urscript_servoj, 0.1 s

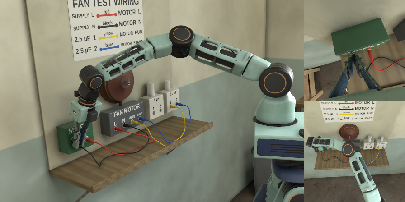R joints 8 65 53 66 -74 64 78, 733 148 108, 37 -17 -91, -42 -91 -1, 11. Torso joints 404. Camera 96 1273 588, 28 -92 -26, -96 -28 -5
servoj([0.1337, 1.1271, 0.9299, 1.1539, -1.2974, 1.1139, 1.3537])
rq_move(234)
set_torso([0.404])

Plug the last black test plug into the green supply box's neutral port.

servoj([0.1295, 1.1265, 0.9267, 1.1529, -1.2977, 1.1211, 1.3530])
rq_move(206)
